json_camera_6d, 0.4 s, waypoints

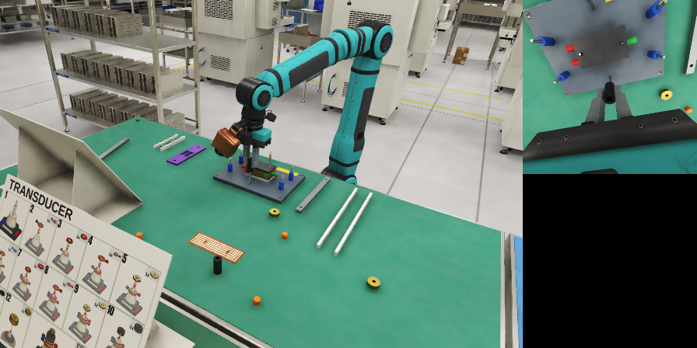R -34 -37 1175, -6 86 50, 86 30 -40, 18. Camera 1460, 6 -86 -50
{"arm": {"position": [-0.034, -0.037, 1.175], "rotation": [0.498, -0.411, 0.764, 0.865, 0.298, -0.404], "gripper": 0.018}}

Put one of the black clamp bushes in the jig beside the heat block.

{"arm": {"position": [-0.034, -0.037, 1.175], "rotation": [0.498, -0.412, 0.763, 0.865, 0.296, -0.405], "gripper": 0.000}}
